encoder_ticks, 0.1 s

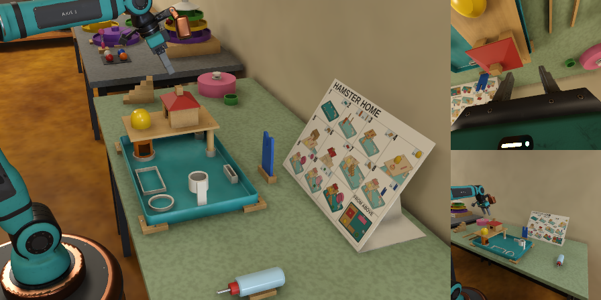R joints 6 -19 106 -7 71 17, 538 -77 262, 36 -15 -92, 38 93 0, 52. Base. Camera -215 -1269 739, 56 68 -48, 77 -64 0
2119,1836,3253,1974,2854,2238,52,0,0,2048

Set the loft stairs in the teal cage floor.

2010,1849,3269,1926,2843,2382,56,0,0,2048
